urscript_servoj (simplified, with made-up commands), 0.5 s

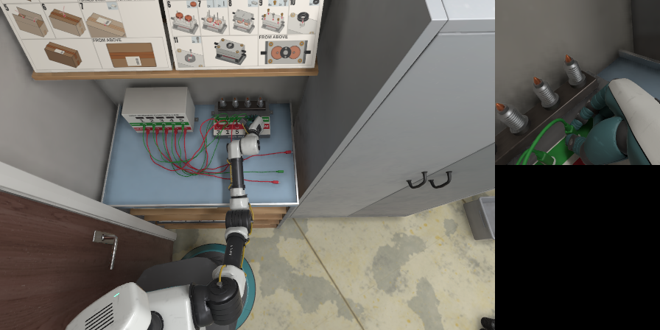R joints 44 14 60 -2 -44 82, 739 -385 967, 71 37 -60, 42 -90 -5, 0, tips 15 39 124, 16 58 125, 6 45 63, -10 43 56, -22 42 51. Torso joints 354. Base. Camera 99 -282 2094, 34 -5 -94, -19 -98 -1
servoj([0.7738, 0.2415, 1.0431, -0.0312, -0.7744, 1.4346])
rq_move(255)
set_thumb([0.015, 0.039, 0.124])
set_index([0.016, 0.058, 0.125])
set_middle([0.006, 0.045, 0.063])
set_ring([-0.010, 0.043, 0.056])
set_little([-0.022, 0.042, 0.051])
set_torso([0.354])
set_base([0.000, 0.000, 0.0000])

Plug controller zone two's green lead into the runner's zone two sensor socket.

servoj([0.7613, 0.2285, 1.0033, -0.0819, -0.7072, 1.4480])
set_thumb([0.020, 0.070, 0.108])
set_index([0.022, 0.027, 0.108])
set_middle([0.006, 0.045, 0.062])
set_ring([-0.011, 0.044, 0.055])
set_little([-0.022, 0.041, 0.051])
set_base([0.000, 0.000, 0.0004])
